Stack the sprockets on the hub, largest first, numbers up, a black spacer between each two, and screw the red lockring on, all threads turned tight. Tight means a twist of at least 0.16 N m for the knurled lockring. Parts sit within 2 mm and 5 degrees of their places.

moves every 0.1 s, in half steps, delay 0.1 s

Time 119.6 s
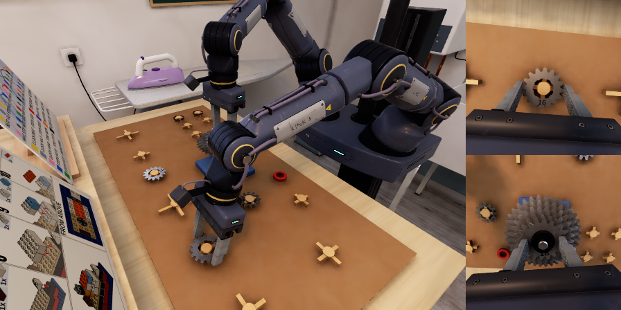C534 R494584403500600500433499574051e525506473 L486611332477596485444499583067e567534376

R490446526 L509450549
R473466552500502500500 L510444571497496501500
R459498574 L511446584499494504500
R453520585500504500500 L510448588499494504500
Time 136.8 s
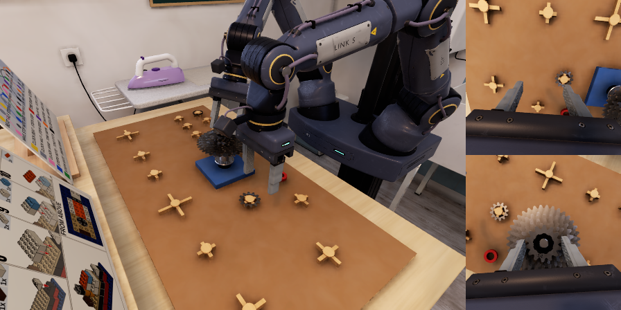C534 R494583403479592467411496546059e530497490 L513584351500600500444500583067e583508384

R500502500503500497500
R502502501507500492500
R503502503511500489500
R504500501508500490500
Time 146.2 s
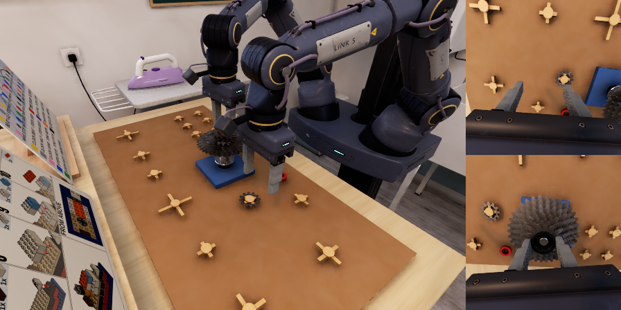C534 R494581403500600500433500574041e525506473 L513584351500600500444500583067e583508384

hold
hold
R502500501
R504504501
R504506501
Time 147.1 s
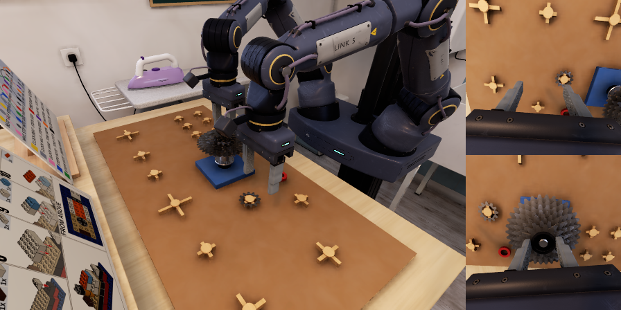C534 R494583403500600500433500574041e525506473 L513584351500600500444500583067e583508384

R501502503
hold
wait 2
R502498501500500500510
hold
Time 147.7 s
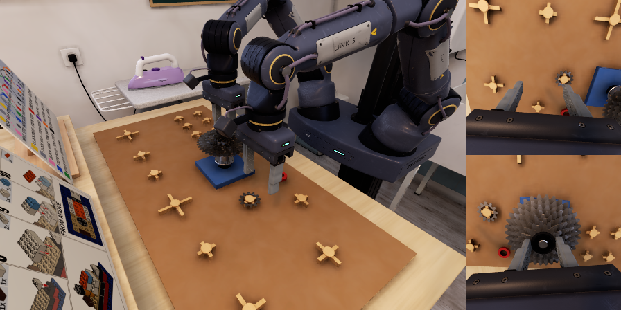C534 R494584403500600500433500574041e525506473 L513584351500600500444500583067e583508384

hold
hold
hold
hold
R502492501 L502504505
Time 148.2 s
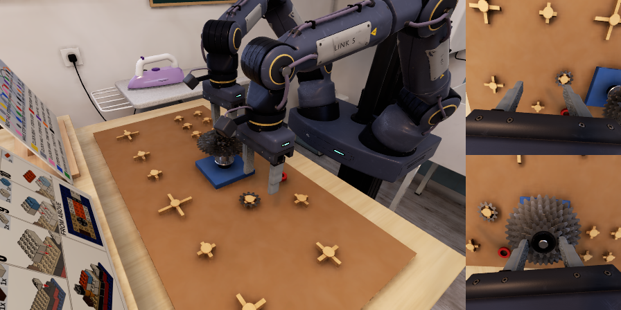C534 R494584403500600500433500574051e525506473 L513584351500600500444500583067e583508384

R502478501 L500512511
R498464510500500500529 L499524519
R488456523500502500500 L496540531
R474460543500504500500 L496556542
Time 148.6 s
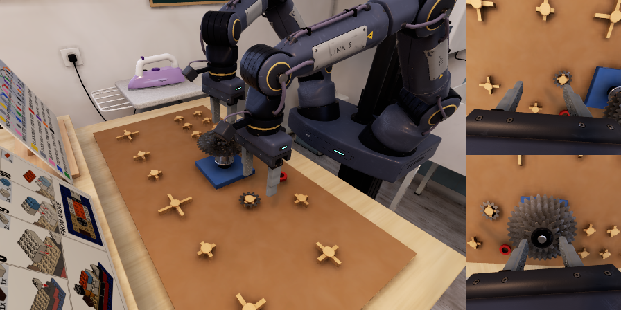C534 R493578404500600500433500574051e526505474 L513588354500600500444500583067e583508384

R456478566502506501500 L493564549
R448492582502506501500 L493564549
R446498586500506500500e486496552 L495560545
R447498584500506500500 L497546535
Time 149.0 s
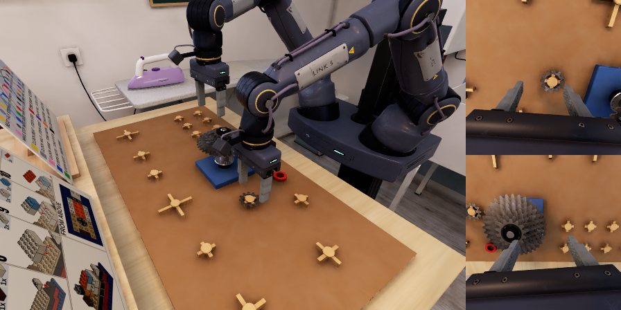C534 R483574419500600501436500577080e525502482 L511602364501600500444501583067e579510387

R447498584502506501500 L499528523
R446496586502506501500 L502516512
R446496586502508501500
R445496584501508503500 L502500501
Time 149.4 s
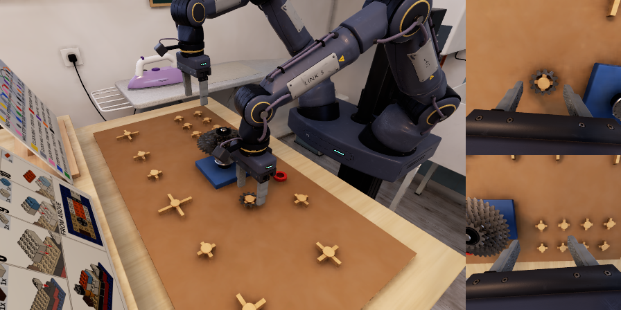C534 R470574437500600501440499580080e523502492 L511608368500600500444501583067e576511389

R451498575501506503500
R460498563
R475498542500504500500
R488498525
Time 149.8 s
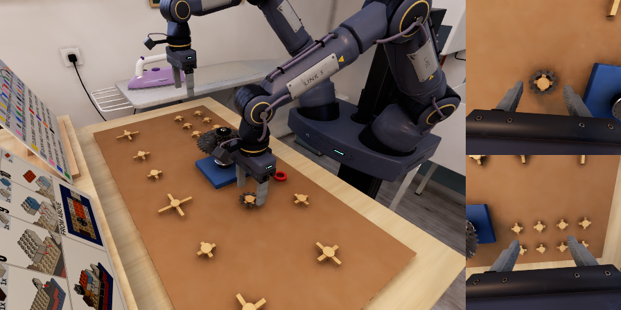C534 R460574453499600502444498583080e522502499 L510608368500600500444500583067e576511389

R496498509
hold
hold
hold
hold
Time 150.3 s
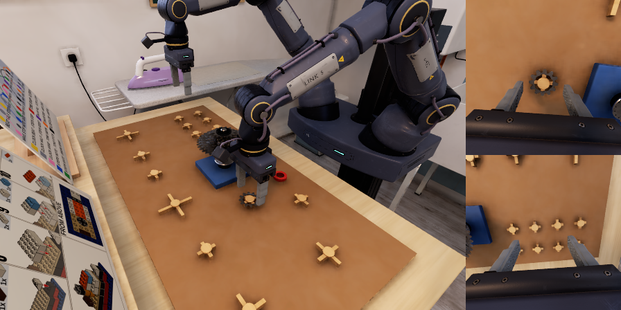C534 R458574455500600502444498583080e521503500 L510608368500600500444500583067e576511389

hold
R505498498
hold
R503496497
hold
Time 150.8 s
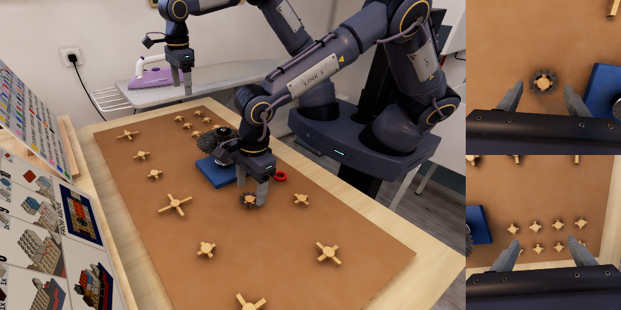C534 R459574454500600502444498583080e521503500 L511608368500600500444500583067e576511389

hold
L502510501
L502520501
L502522501
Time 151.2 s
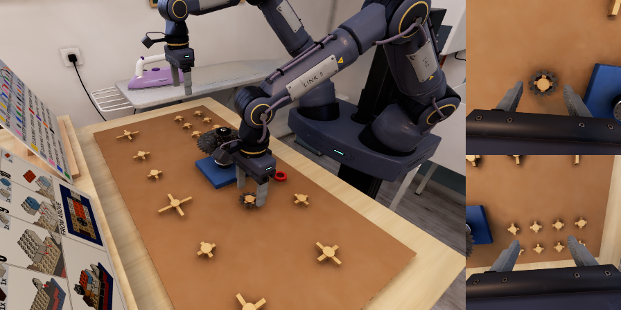C534 R459573454500600502444498583080e521503500 L510610368501600500444500583067e576512388

L500518500
L503510499
L503502499
hold
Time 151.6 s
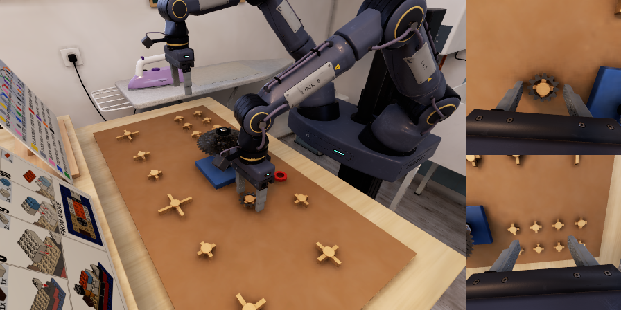C534 R459574454500600502444498583080e521503500 L510613368501600500444500583067e574514388

L502498501499500502460
L502498501499500502460
L502498501500500500460
hold
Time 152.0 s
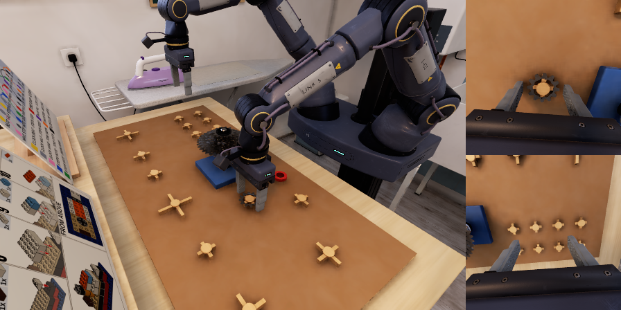C534 R459573454500600502444498583080e521503500 L510613368500600499444500583067e575513388

L502498501500500500460
L503498499500500500460
L503496499500500500490
L502484501500500500490
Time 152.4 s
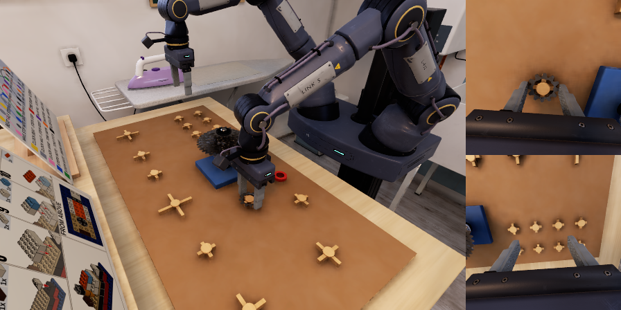C534 R459573454500600502444498583080e521503500 L510613368500600500444501583051e575513388

L501468503500500500490
R504498501 L499446508499498502500
L497428514499496504500
L493412523499494504500
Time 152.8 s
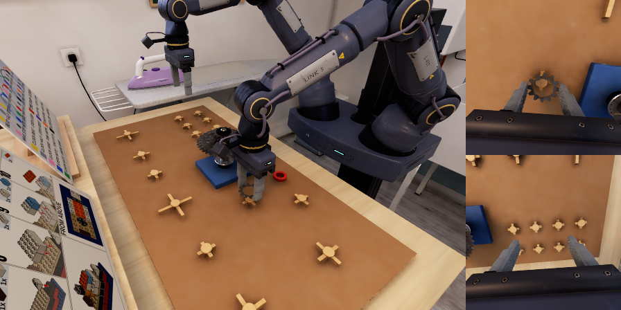C534 R459574454500600502444498583080e522503500 L510604369499600499443500582051e577511389

L489404528497494503500e517470533
L482404540497492503500
L479412552496492505500
L473438567496492505500
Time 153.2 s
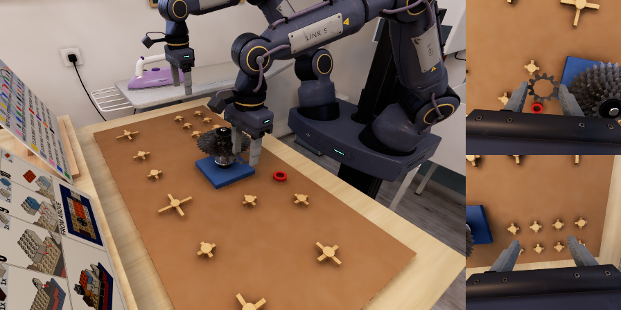C534 R459573454500600502444498583080e522502500 L506584377497600497439500579051e581503396

L465458581496492505500
L461480588499492504500
L463494587499494504500
L471506566499496504500
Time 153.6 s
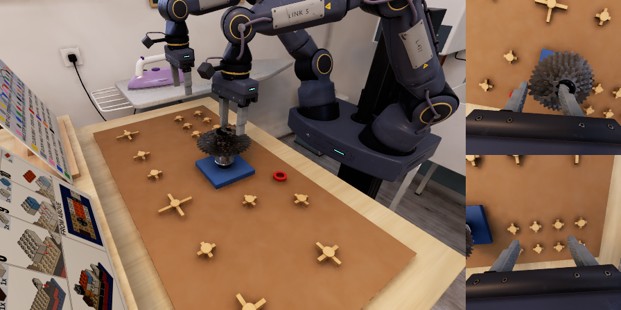C534 R459574454500600502444498583080e521503500 L498576395494600494434501575051e579503406

L482514545499496504500
L494520521
L500520506
L502512501
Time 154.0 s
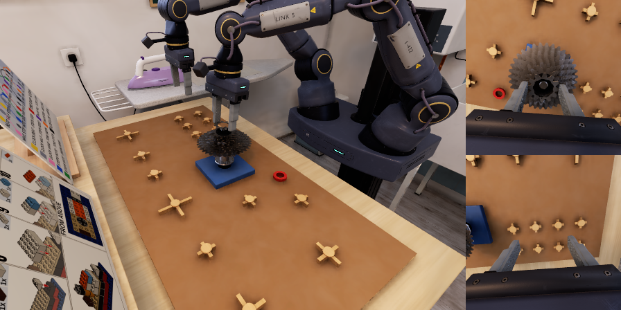C534 R459574454500600502444498583080e521503500 L494580403492599493432500574051e575505411

hold
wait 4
L505498498
hold
hold
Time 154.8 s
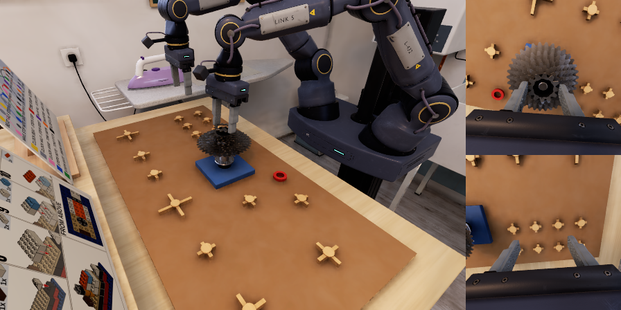C534 R459574454500600502444498583080e521503500 L494581403492599493432500574051e575505411

L503498499
hold
L503502499501500498500
L502506501501500496500
L502508501
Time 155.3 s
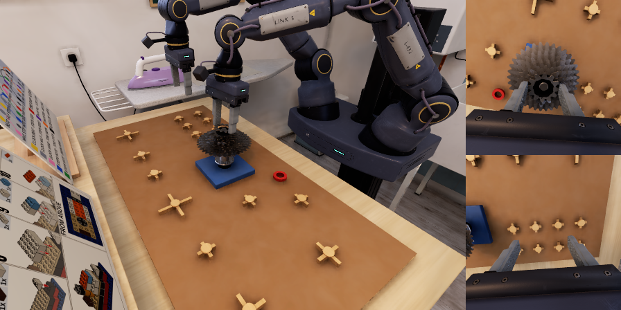C534 R459574454500600502444498583080e521503500 L494581403493600493432501574051e575506411

L504506500
L504504500
L503502499501500498500
L501502498503500497500
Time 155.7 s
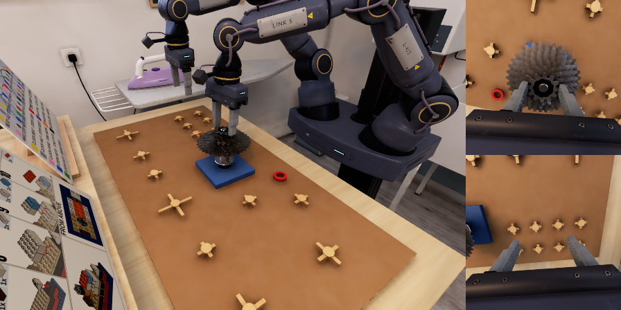C534 R459574454500600502444498583080e521503500 L494583403494600493432501574051e574506411

L501500498507502494500
L501500498507502492500
L503502499508500490500
L503502499507500494500
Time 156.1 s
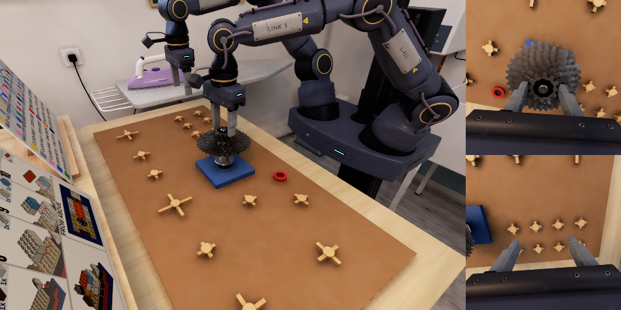C534 R459574454500600502444498583080e521503500 L494583403500600499433501574051e571509409

hold
L503502499500498500500
hold
hold
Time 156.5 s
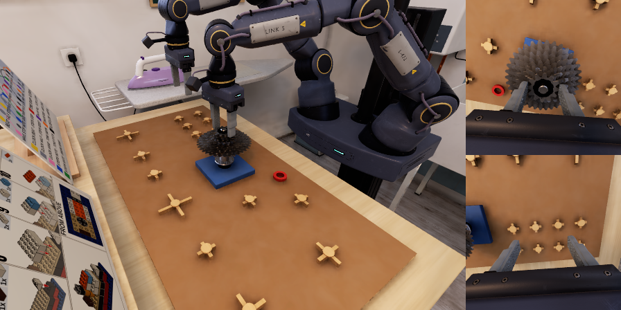C534 R459573454500600502444498583080e521503500 L494584403502600501433501574051e570511408

L503498499
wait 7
L503498499500500500510
hold
hold
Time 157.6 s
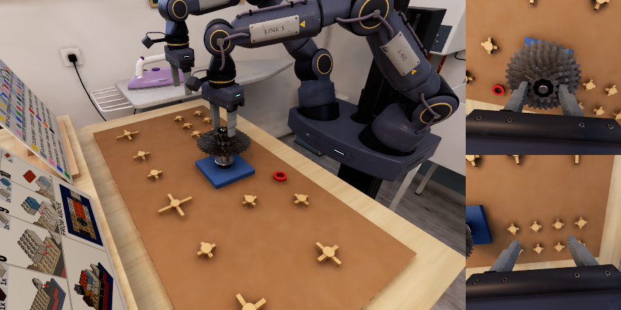C534 R459574454500600502444498583080e521503500 L494583403502600501432501574051e570511408

hold
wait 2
L504496501
L504486501
L507474499500502500493
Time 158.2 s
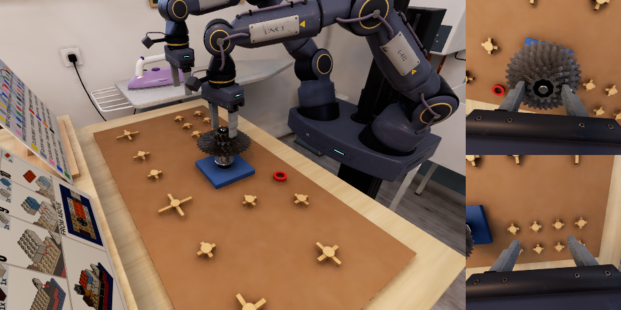C534 R459574454500600502444498583080e522503500 L494583403502600501432501574061e570511408

L519460495
L536456491500502500500
L563470482499504502500
L584492478499506502500
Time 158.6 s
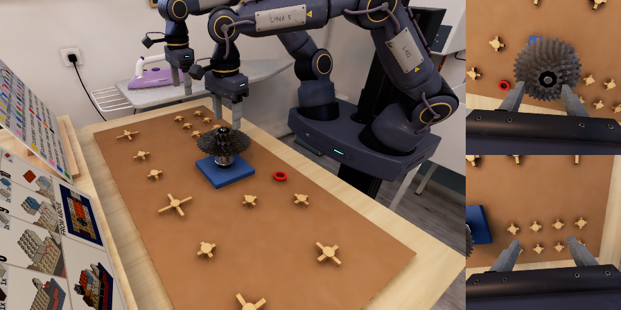C534 R459574454500600502444498583080e522502500 L497576402502600501433501575057e574507408

L593514477500506500500
L590536476500506500500
L575556478500506500500
L566570481500508500500
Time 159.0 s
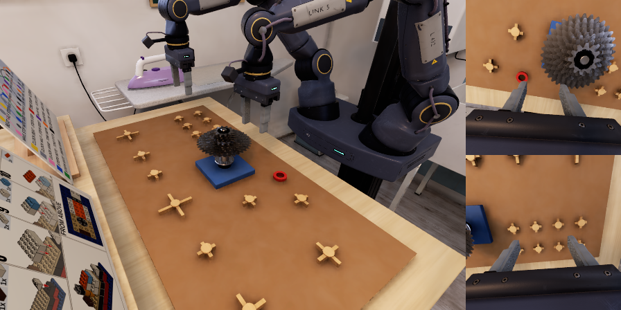C534 R459573454500600502444499583080e521503500 L516579397501600500437501578054e590495404

L555580486498508499500
L548582489500506500500
L540580490500506500500
L536572491
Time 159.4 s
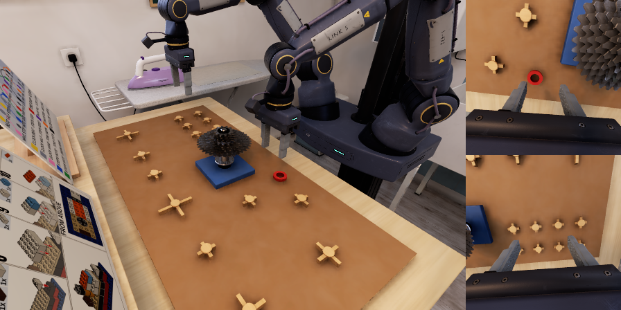C534 R459574454500600502444498583080e521503500 L528596394501600500441501581054e593494401

L526552493499504502500
L517530496
L509512499
hold
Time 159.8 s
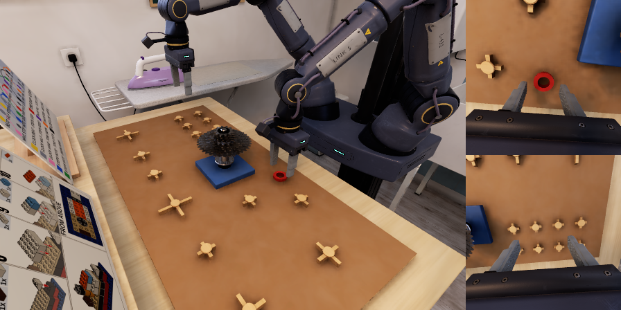C534 R459574454500600502444498583080e521503500 L533608393500600499444501583054e590496399

hold
L500510500
L498520499
L498522499
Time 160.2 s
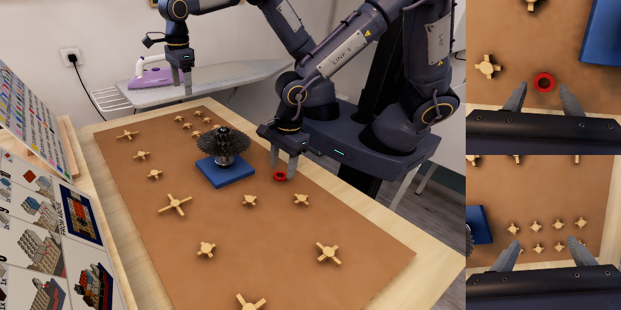C534 R459573454500600502444498583080e521503500 L534610393500600499444501583054e590496399

L500520500
L502512501502500501500
hold
hold
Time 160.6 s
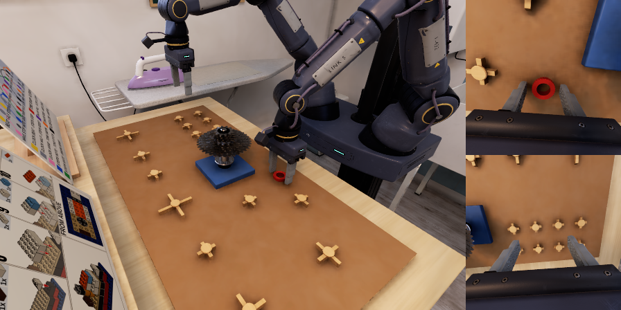C534 R459574454500600502444498583080e521503500 L533614393500600500444500583054e587498398

L502498501500500500460
L502498501500500500460
L502498501500500500460
L503498499500500500460
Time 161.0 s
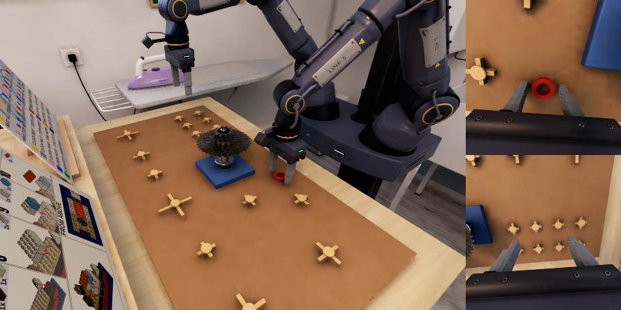C534 R459574454500600502444498583080e521503500 L533614393500600500444500583044e587498398

L503498499500500500461
hold
L502498501
L502486501
L499470502
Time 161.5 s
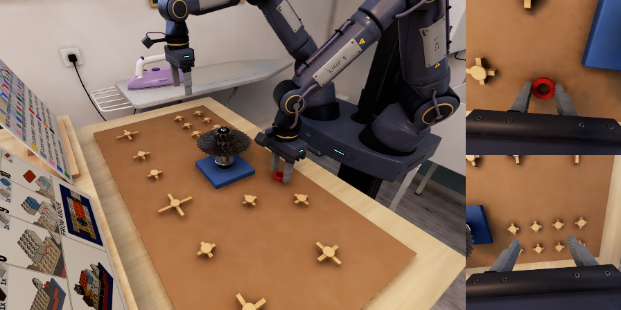C534 R459574454500600502444498583080e521503500 L533614393500600500444500583038e587498398

L492456503500492500500
L483446504500484500500
L471436508500476500500
L461426510500468500500
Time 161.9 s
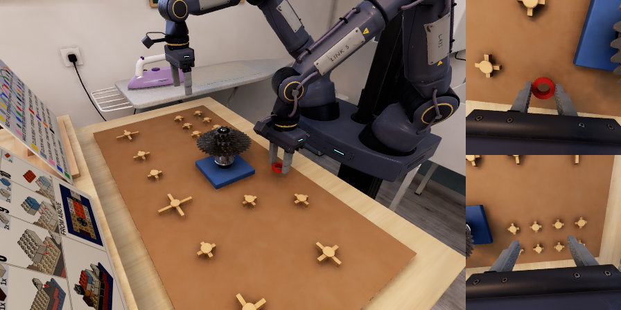C534 R459573454500600502444498583080e521503500 L531605393501600500439500579038e590496400

L459424512500464500500
L458426513500464500500
L459432512500464500500
L459440512500464500500
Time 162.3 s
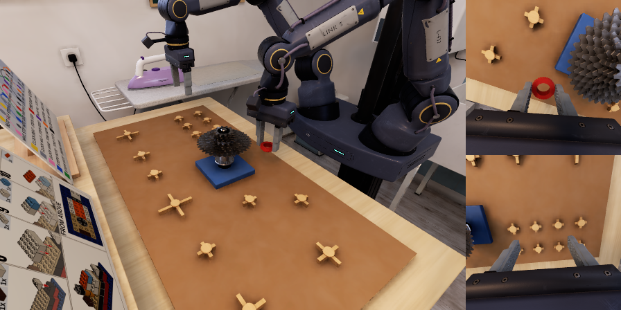C534 R459574454500600502444498583080e521503500 L522589396500600500421500561038e591495404

L464456509500470500500
L468468509500476500500
L461470512499478502500
L447470515499476502500
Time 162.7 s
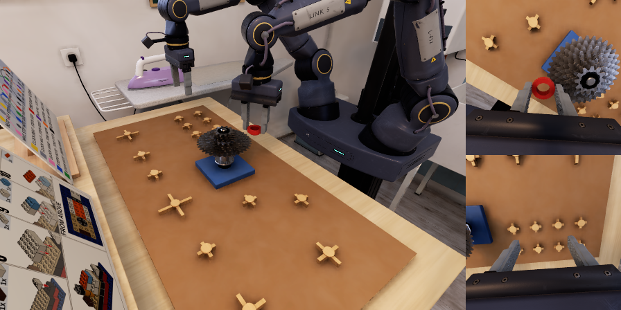C534 R459574454500600502444498583080e521503500 L513579398501600501409501541038e587496408

L432480518500472500500
L429494517500470500500
L447506513499476502500
L468514509499484502500
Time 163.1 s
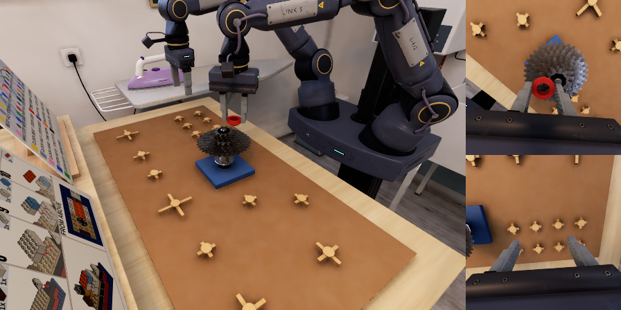C534 R459574454500600502444498583080e521503500 L499575401501600500402501521038e575505412

L487518506
L497518501
L500512500
hold
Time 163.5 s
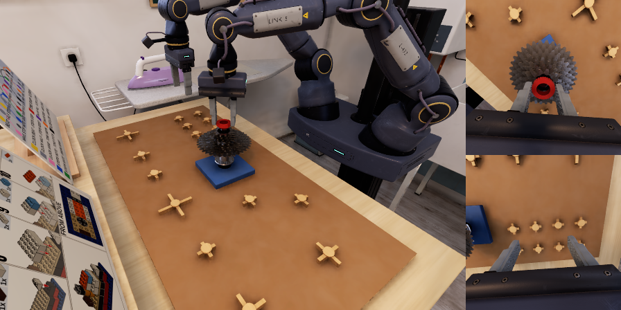C534 R459574454500600502444498583080e522502500 L494578403500600500401500514038e571509413

hold
hold
L504500500
L504504500
L504508500
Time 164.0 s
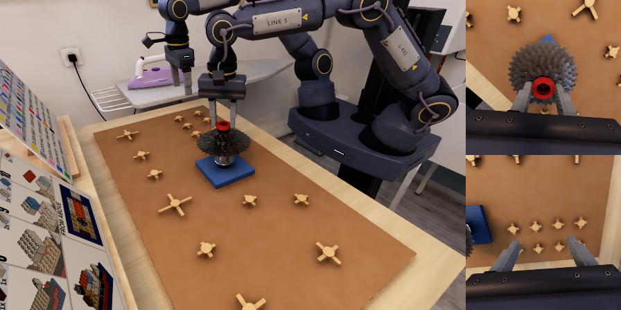C534 R459574454500600502444498583080e522503500 L494579403500600500401500514038e571510413

L504508500
L504506500
L503504499
hold
